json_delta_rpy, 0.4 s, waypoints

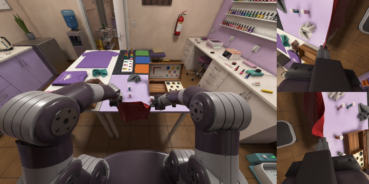R 430 -135 984, 42 34 -84, 90 -6 43, 2. L 440 127 1028, 43 11 -90, -90 6 -42, 2. Base. Camera 22 -5 1541, 70 -4 -71, -6 -100 0

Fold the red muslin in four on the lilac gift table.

{"right": {"position": {"x": 8.8, "y": -0.7, "z": -20.5}, "rotation": {"roll": 0.1, "pitch": 0.4, "yaw": 0.0}, "grip": 0.03}, "left": {"position": {"x": 9.5, "y": -1.2, "z": -19.1}, "rotation": {"roll": 0.0, "pitch": 0.3, "yaw": 0.0}, "grip": 0.00}, "base": {"forward": 0.1, "left": 0.0, "turn_left": 0.0}}
